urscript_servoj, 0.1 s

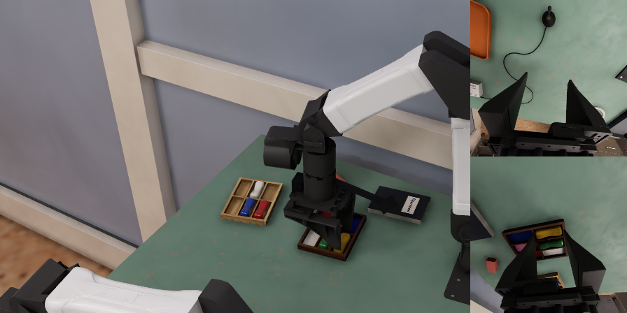R joints 10 5 119 55 90 9, 294 -250 34, 1 0 -100, -1 100 0, 54. L joints 0 28 72 83 90 2, 398 296 114, -5 0 -100, -3 100 0, 75. Camera -78 725 1002, 41 -69 -60, -89 -45 -9
servoj([0.1769, 0.0918, 2.0811, 0.9598, 1.5681, 0.1632]) # right
rq_move(71) # right
servoj([0.0060, 0.4844, 1.2600, 1.4481, 1.5671, 0.0322]) # left
rq_move(0) # left

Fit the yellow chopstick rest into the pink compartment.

servoj([0.1769, 0.0938, 2.0827, 0.9566, 1.5659, 0.1588]) # right
